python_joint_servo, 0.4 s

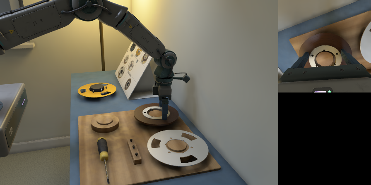R joints -12 65 -3 66 3 48 22, 699 114 852, 1 0 -100, -24 -97 0, 105. Torso joints 600. Base. Camera 378 -727 1320, 23 89 -40, 97 -25 0
arm.servo_j([-0.203, 1.132, -0.050, 1.159, 0.056, 0.846, 0.383])
arm.gripper.move(0.105)
torso.move(0.600)
base.move(0.000, 0.000, 0.000)

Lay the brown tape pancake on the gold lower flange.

arm.servo_j([-0.222, 1.071, -0.056, 1.223, 0.062, 0.843, 0.413])
arm.gripper.move(0.095)
